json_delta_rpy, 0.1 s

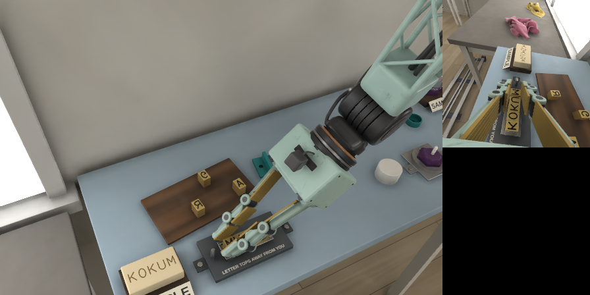R 666 467 57, 2 73 -68, 100 0 3, 25. Camera 336 671 717, 60 -32 -73, -45 -89 3

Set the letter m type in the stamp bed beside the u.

{"arm": {"position": {"x": 0.2, "y": -0.8, "z": -1.2}, "grip": 0.09}}
